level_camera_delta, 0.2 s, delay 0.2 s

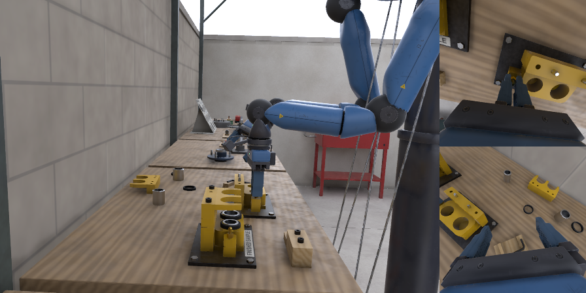R 64 211 1297, -65 67 -36, -66 -26 70, 94. L 113 282 1047, 0 100 0, -7 0 100, 11. Base. Camera 348, 0 15 99, 100 -3 0

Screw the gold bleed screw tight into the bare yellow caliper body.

R500500500 L500500499500463500515 B500500500
